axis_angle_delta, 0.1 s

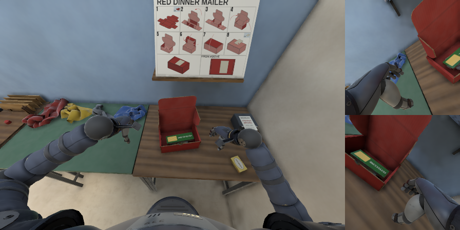R 436 -229 980, -2 3 -100, 97 24 -1, 69, tips 15 4 124, 21 88 125, 4 88 125, -13 89 121, -28 91 109. L 429 211 1067, 0 0 -100, -100 -6 0, 73, tips 15 -3 125, 21 -91 126, 4 -90 125, -12 -91 122, -28 -91 109. Base. Head 1 49. Camera 128 1 1544, 66 1 -75, 1 -100 0

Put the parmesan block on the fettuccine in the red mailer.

right position: -1.6 -3.0 -0.6; rotation: 0.28 0.10 0.95 2.6; gripper: 6.9; thumb: -0.1 0.0 0.0; index: 0.0 0.0 0.0; middle: 0.0 0.0 0.0; ring: 0.0 0.0 0.0; little: 0.0 0.0 0.0
left gripper: 7.2; thumb: 0.0 0.0 0.0; ring: 0.0 0.0 0.0; little: 0.0 -0.1 -0.1
base: 0.0 0.0 0.0
head: -0.2 0.0
